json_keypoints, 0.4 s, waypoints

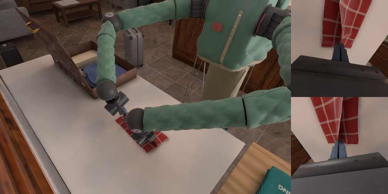R 782 -133 55, -38 2 -92, 92 0 -38, 2. L 794 75 54, -38 -2 -92, -92 1 38, 2. Base. Camera 1146 394 736, -52 -53 -67, -72 69 1
{"right": {"points": [827.8, -135.3, 165.8, 772.1, -132.8, 58.9, 792.3, -132.8, 50.7]}, "left": {"points": [839.4, 77.3, 165.4, 783.7, 75.4, 58.5, 803.8, 75.2, 50.3]}, "base": [0.0, 0.0, 0.000]}

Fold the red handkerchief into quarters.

{"right": {"points": [853.1, -136.4, 138.0, 787.6, -133.6, 36.9, 805.3, -133.6, 27.5]}, "left": {"points": [863.5, 76.1, 137.5, 797.8, 74.8, 36.6, 816.8, 74.6, 26.5]}, "base": [0.1, 0.0, 0.000]}
